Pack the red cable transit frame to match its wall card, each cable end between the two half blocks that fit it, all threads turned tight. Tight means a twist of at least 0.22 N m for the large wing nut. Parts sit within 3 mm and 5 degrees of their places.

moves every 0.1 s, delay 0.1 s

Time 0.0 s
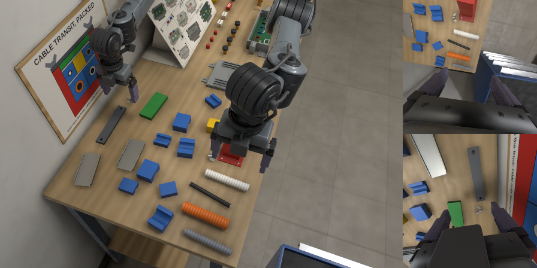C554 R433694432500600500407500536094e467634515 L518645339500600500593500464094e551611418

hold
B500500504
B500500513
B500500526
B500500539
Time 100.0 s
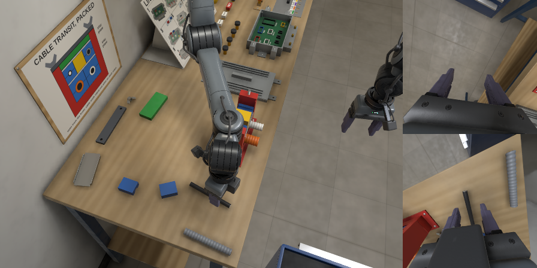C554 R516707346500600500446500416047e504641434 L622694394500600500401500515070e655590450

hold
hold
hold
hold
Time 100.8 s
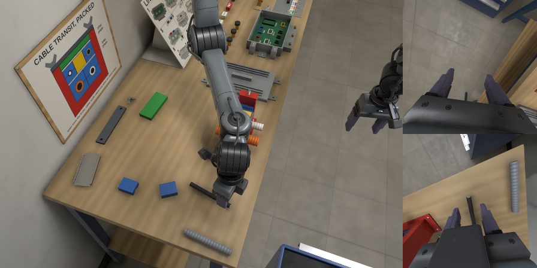C554 R515709346500600500446500416047e504640434 L622694394500600500401500515070e655590450

R500523500
R500521500
R500517500500501500500
R500509500
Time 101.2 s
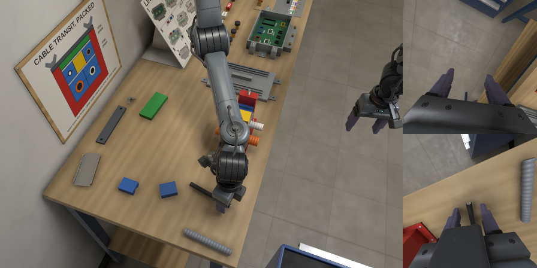C554 R515720346500600500446500416047e506640431 L622694395500600500401500515070e655590450

hold
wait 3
R500500500500500500460
R500500500500500500460
R500500500500500500460
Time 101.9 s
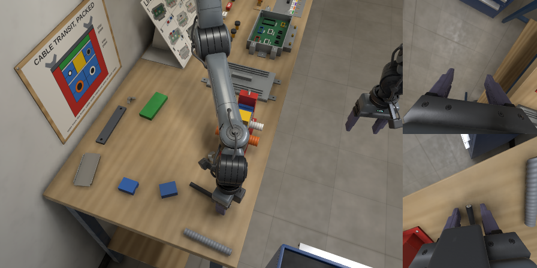C554 R515721346500600500446500416047e506639431 L622694394500600500401500515070e655590450

R500500499500500500460
R500500499500500500470
hold
hold
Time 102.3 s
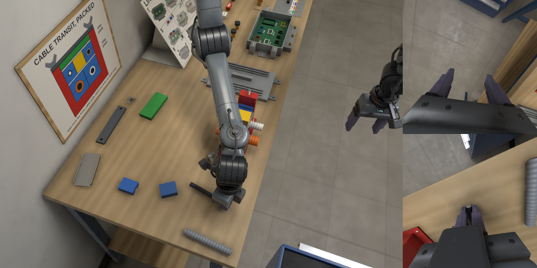C554 R515721346500600500446500416013e507639431 L622694394500600500401500515070e655590450

hold
R500492501
R500479502
R503467507500499500500
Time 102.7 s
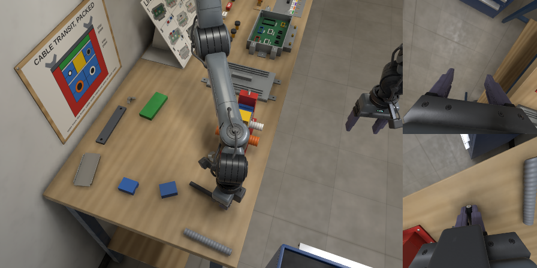C554 R515718346500600500446500416013e506640432 L622694394500600500401500515070e655590450

R508460516500498500500
R513457526500497500500
R516457533501495500500
R518458537501495500500
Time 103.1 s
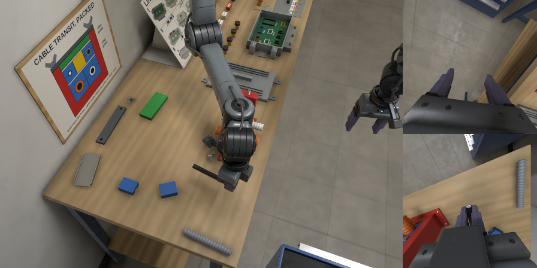C554 R520700354500600499449499414013e501642440 L622694395500600500401500515070e655590450

R519459538501495500500
R520461540501495500500
R521463541501495500500e478500512
R522471544501494500500e479499512
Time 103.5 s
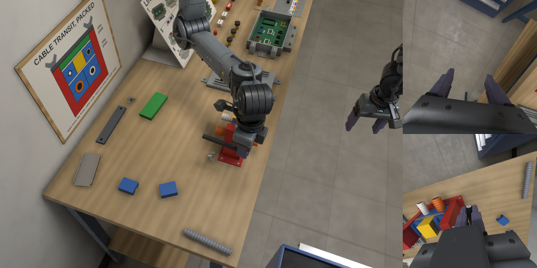C554 R529681373499600499456499410013e489643451 L622694395500600500401500515070e655590450

R523484547501494500500e482498515
R521502542501495500500e487498518
R515522529500496499500e494499519
R508531515
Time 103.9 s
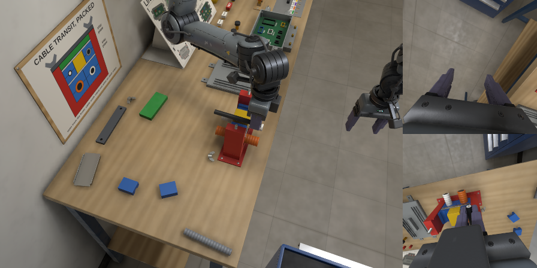C554 R538679389499600500463499407013e484643456 L622694395500600500401500515070e655590450

R503530506
R501520501500500500500
R500509499
hold
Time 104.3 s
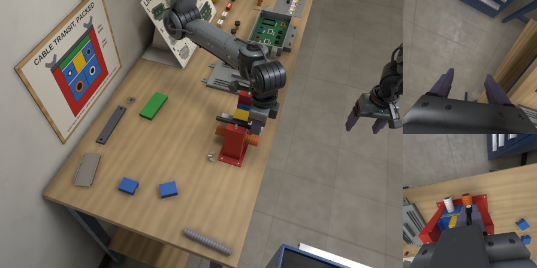C554 R539690391500600500464500407013e485643462 L622694395500600500401500515070e655590450

hold
hold
R500504500
R500509500
R500511501
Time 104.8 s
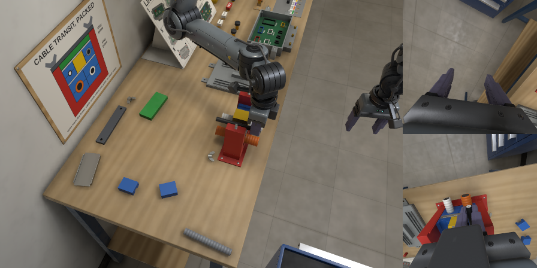C554 R539690391500600500464500407013e485643462 L622694394500600500401500515070e655590450

R500509500
R500506500
R500504500
hold
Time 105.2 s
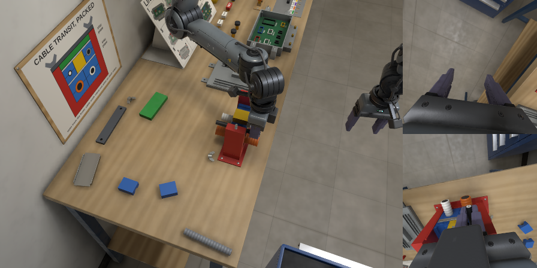C554 R539695391500600500464500407013e486643463 L622694394500600500401500515070e655590450

hold
R500501500500500499527
hold
hold
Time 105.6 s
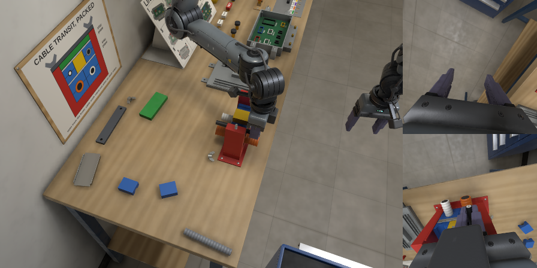C554 R539695391500600500464500407013e487643463 L622694394500600500401500515070e655590450

hold
hold
hold
R500500500
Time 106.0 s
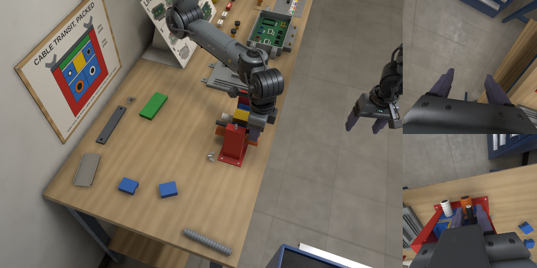C554 R539695391500600500464500407040e487643464 L622694395500600500401500515070e655590450

hold
R500498500
R500486500
R498472498
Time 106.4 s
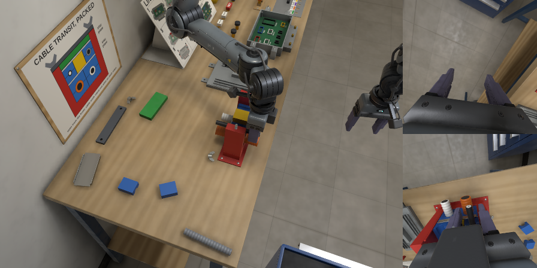C554 R539695391500600500464500407040e487643464 L622694395500600500401500515070e655590450

R493464490
R487463481
R478477468500501500500
R470495458500502500500
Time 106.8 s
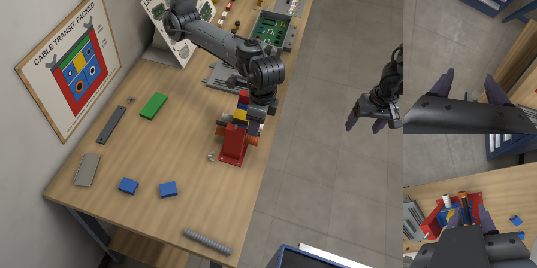C554 R536680387500600500464500407040e485643459 L622694395500600500401500515070e655590450

R467508453
R467516453500502501500
R468521453500502501500
R468523454
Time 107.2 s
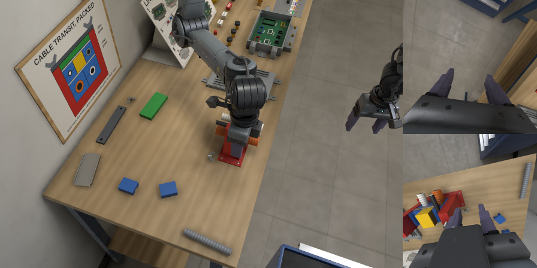C554 R520683365500600500461500408040e494643448 L622694394500600500401500515070e655590450

R468524454499502500500
R468525454
R468526454499502501500
R468526455
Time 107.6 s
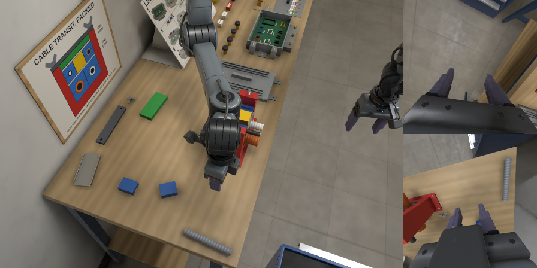C554 R506694346501600501459501409040e499640433 L622694395500600500401500515070e655590450

R468525456499501501500
R471523459499502500500
R477518467
R483513477
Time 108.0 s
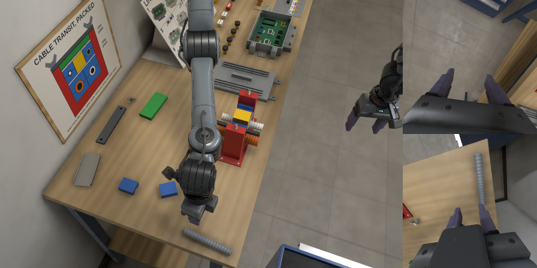C554 R493704328501600500456501410040e498632414 L622694394500600500401500515070e655590450

R491507489
R497502497
R500501500
hold
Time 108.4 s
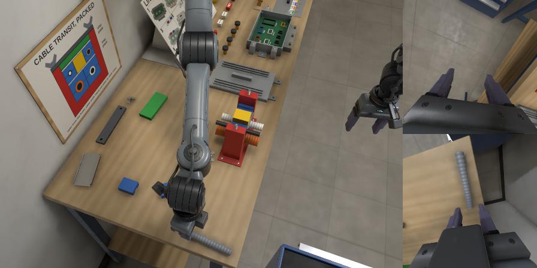C554 R489707323501600500456500410040e497630411 L622694395500600500401500515070e655590450

R500502500
R500509500
R500518500
R500523500
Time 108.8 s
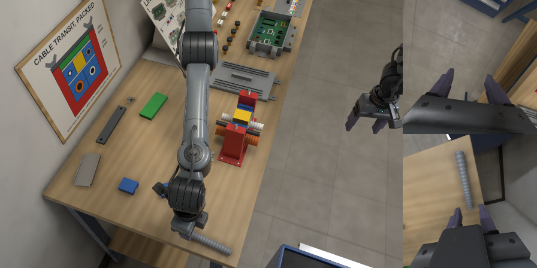C554 R489710323500600500456500410040e497629409 L622694395500600500401500515070e655590450

R500524500
R500520500
R500515500
R500509500
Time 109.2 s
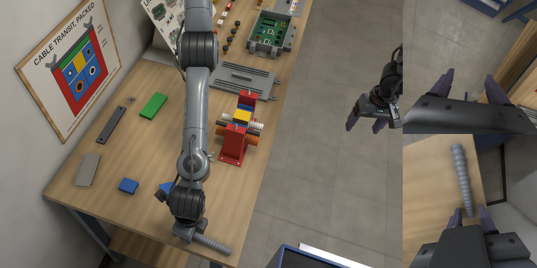C554 R490719323500600500456500410040e497627406 L622694395500600500401500515070e655590450

hold
hold
R500500500500500500475
hold
hold
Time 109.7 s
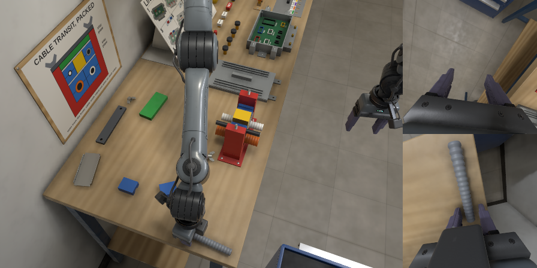C554 R490721323500600500456500410040e497625404 L622694394500600500401500515070e655590450

hold
hold
hold
R500498501
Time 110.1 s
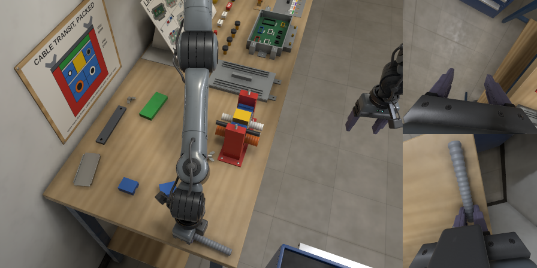C554 R490721323500600500456500410019e497625404 L622694394500600500401500515070e655590450

R500486502
R502473505e506515520
R506466517e509522533
R510465530501499500500
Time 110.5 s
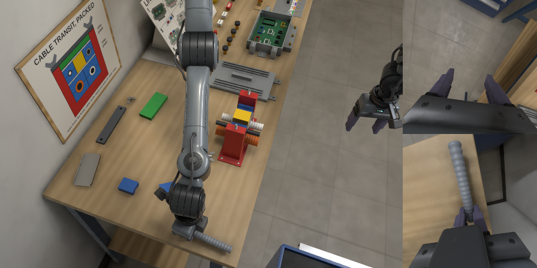C554 R490715324500600499456500410019e498629409 L622694395500600500401500515070e655590450

R514468543
R516470549501499500500
R517471552500499500500
R517471553501498500500
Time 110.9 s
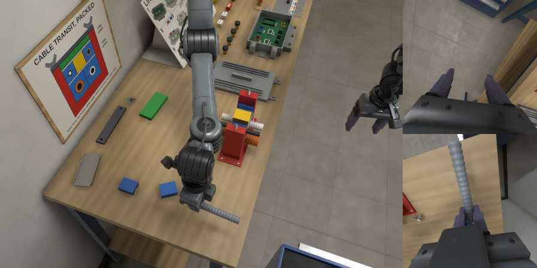C554 R495700341500600500457500410019e498640431 L622694394500600500401500515070e655590450

R517471553501498500500
R516471552
R516472553501499499500
R517473554501498499500
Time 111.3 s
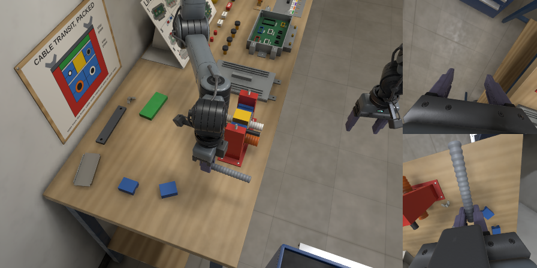C554 R504685366500600499459499409019e489644457 L622694395500600500401500515070e655590450

R518475555
R517478556501499500500e470491536
R517484558501498500500
R518490558
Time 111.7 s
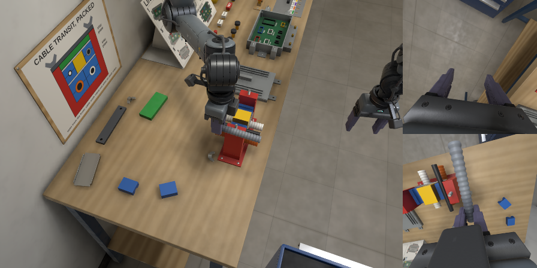C554 R511676387500600499461499408019e480641469 L622694395500600500401500515070e655590450

R519499558501498500500
R518507556
R514520544500499499500
R508532527
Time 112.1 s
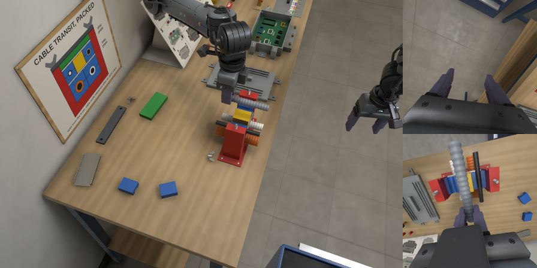C554 R519675412500600500463500407019e466634483 L622694395500600500401500515070e655590450

R504534513
R502529505
R500518500
hold
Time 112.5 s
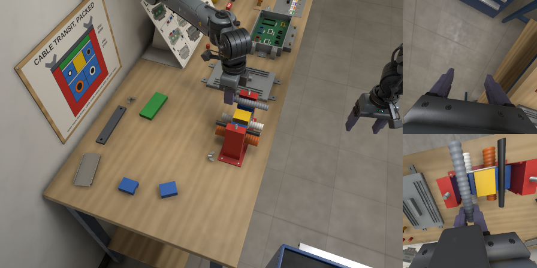C554 R521689420501600500464500407019e467631491 L622694395500600500401500515070e655590450

hold
R500500500
hold
R500504500
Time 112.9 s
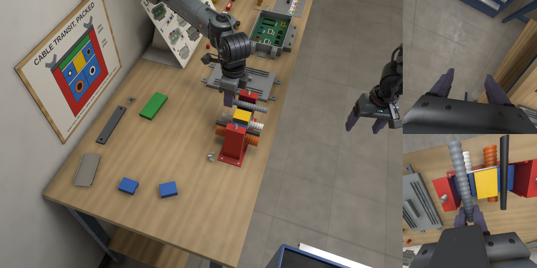C554 R521690419501600500464500407019e467631491 L622694394500600500401500515070e655590450

R500510499
R500512500
R501511500
R500508500
